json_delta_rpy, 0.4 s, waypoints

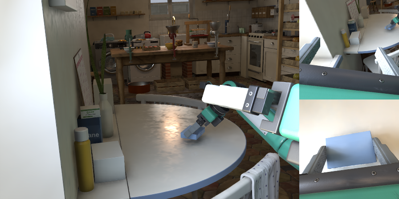R 372 -720 827, 56 -42 -71, -60 -80 0, 88. L 505 30 1113, 31 -95 -7, -88 -25 -41, 110. Camera 676 389 1222, -13 -96 -23, -99 15 -5

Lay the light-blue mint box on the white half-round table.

{"right": {"position": {"x": -0.8, "y": -0.5, "z": -9.5}, "rotation": {"roll": -0.1, "pitch": 0.0, "yaw": 0.0}, "grip": 0.78}, "left": {"position": {"x": 0.2, "y": 0.1, "z": -0.1}}}
